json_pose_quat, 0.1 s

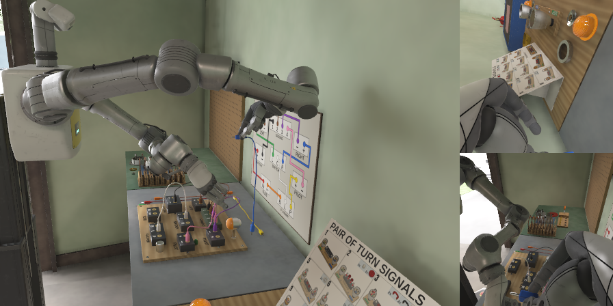R 619 -303 441, -58 3 -82, 5 100 0, 0, tips 16 38 134, 18 60 135, 7 48 68, -11 46 60. L 571 -270 212, 70 2 -71, -3 100 0, 14, tips 15 -29 134, 16 -72 136, 7 -47 80, -11 -44 71. Base. Camera 280 -1317 680, 28 92 -27, 96 -28 3
{"right": {"position": [0.619, -0.303, 0.441], "rotation": [0.303, -0.024, -0.953, -0.008], "gripper": 0.000, "thumb": [0.016, 0.038, 0.134], "index": [0.018, 0.060, 0.135], "middle": [0.007, 0.048, 0.068], "ring": [-0.011, 0.046, 0.060]}, "left": {"position": [0.571, -0.270, 0.212], "rotation": [0.381, -0.014, 0.924, 0.007], "gripper": 0.014, "thumb": [0.015, -0.029, 0.134], "index": [0.016, -0.072, 0.136], "middle": [0.007, -0.047, 0.080], "ring": [-0.011, -0.044, 0.071]}, "base": [0.000, 0.000, 0.000]}

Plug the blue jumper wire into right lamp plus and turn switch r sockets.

{"right": {"position": [0.591, -0.310, 0.459], "rotation": [0.306, 0.030, -0.951, 0.011], "thumb": [0.018, 0.058, 0.127], "index": [0.021, 0.041, 0.127], "ring": [-0.011, 0.045, 0.061]}, "left": {"position": [0.561, -0.299, 0.208], "rotation": [0.380, -0.054, 0.923, 0.024], "middle": [0.006, -0.047, 0.080], "ring": [-0.011, -0.043, 0.070]}}
